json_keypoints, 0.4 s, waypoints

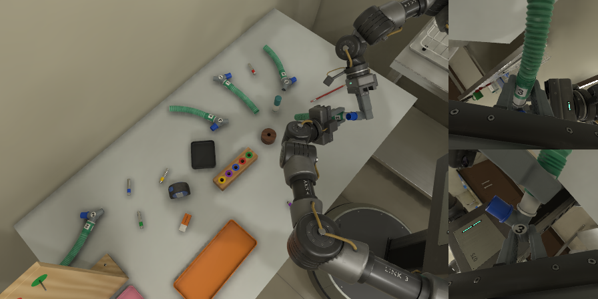R 374 -211 247, -56 64 -53, 15 -55 -82, 19. L 443 -205 212, -53 -79 -31, 43 -57 71, 25. Base. Camera 587 401 1076, 16 -38 -91, -93 -37 -1
{"right": {"points": [441.0, -286.9, 310.5, 370.7, -199.8, 263.0, 376.6, -221.2, 231.0]}, "left": {"points": [506.5, -110.7, 248.9, 452.6, -218.2, 227.5, 433.3, -192.6, 195.5]}, "base": [0.0, 0.0, 0.000]}

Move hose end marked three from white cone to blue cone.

{"right": {"points": [438.9, -286.9, 311.1, 369.7, -205.2, 256.1, 372.7, -216.2, 239.7]}, "left": {"points": [514.7, -108.9, 243.8, 456.9, -210.1, 213.2, 448.2, -198.7, 198.9]}}
